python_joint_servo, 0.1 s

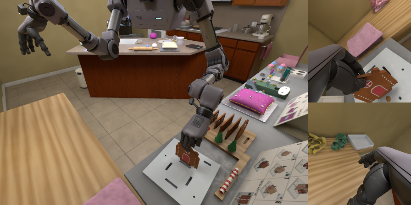R joints 43 -15 94 -54 -115 53, 550 -274 458, 9 2 -100, 23 -97 0, 96, tips 15 -12 123, 26 105 124, 5 106 125, -16 106 122, -40 102 103. L joints -11 28 106 31 -49 -12, 453 385 145, 15 5 -99, -95 29 -13, 3, tips 15 -37 124, 21 -56 124, 5 -55 125, -12 -43 56, -28 -41 51. Torso joints 681. Base. Camera 855 456 630, -71 -40 -57, -48 88 -1
right.servo_j([0.750, -0.260, 1.632, -0.947, -2.006, 0.933])
right.gripper.move(0.096)
right.move_thumb(0.015, -0.012, 0.123)
right.move_index(0.026, 0.105, 0.124)
right.move_middle(0.005, 0.106, 0.125)
right.move_ring(-0.016, 0.106, 0.122)
right.move_little(-0.040, 0.102, 0.103)
left.servo_j([-0.191, 0.486, 1.847, 0.537, -0.849, -0.213])
left.gripper.move(0.003)
left.move_thumb(0.015, -0.037, 0.124)
left.move_index(0.021, -0.056, 0.124)
left.move_middle(0.005, -0.055, 0.125)
left.move_ring(-0.012, -0.043, 0.056)
left.move_little(-0.028, -0.041, 0.051)
torso.move(0.681)
base.move(0.000, 0.000, 0.000)

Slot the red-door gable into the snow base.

left.servo_j([-0.194, 0.486, 1.847, 0.533, -0.842, -0.216])
left.gripper.move(0.000)
left.move_thumb(0.017, -0.052, 0.118)
left.move_index(0.020, -0.051, 0.122)
left.move_middle(0.005, -0.050, 0.123)
